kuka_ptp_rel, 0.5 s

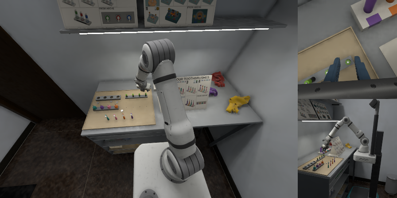R joints -19 40 106 -50 22 -95, 648 130 101, 40 -16 -90, -37 -93 1, 31. Torso joints 583. Base. Camera -1 145 759, 63 -4 -77, -7 -100 0

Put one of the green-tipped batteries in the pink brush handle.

PTP_REL {A1 -0.01, A2 3.95, A3 -0.09, A4 -8.41, A5 -2.29, A6 8.99}
